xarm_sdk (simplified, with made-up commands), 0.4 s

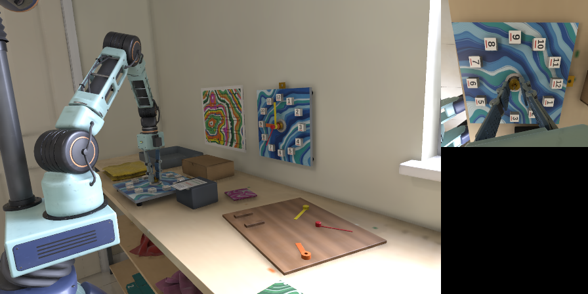R 389 390 65, -1 0 -100, 96 29 -1, 26. Base. Camera -68 -820 404, 54 82 -18, 83 -56 -7
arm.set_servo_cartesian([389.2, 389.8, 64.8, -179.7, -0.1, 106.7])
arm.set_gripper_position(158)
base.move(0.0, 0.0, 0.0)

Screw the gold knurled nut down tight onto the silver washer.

arm.set_servo_cartesian([389.5, 389.8, 63.7, -179.6, -0.1, 51.4])
arm.set_gripper_position(0)
base.move(0.1, 0.1, 0.0)
